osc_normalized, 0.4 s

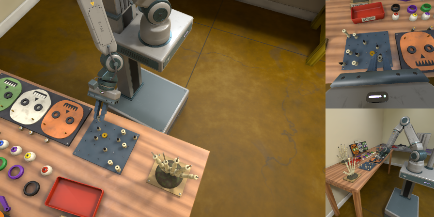R 90 -493 75, 8 -70 -71, -99 -12 1, 15. Base. Camera 474 -728 871, -20 43 -88, 88 48 3

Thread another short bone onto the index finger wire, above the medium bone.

[0.508, -0.005, 0.247, -0.007, 0.062, 0.000, 1.00, 0.000, 0.000, 0.000]
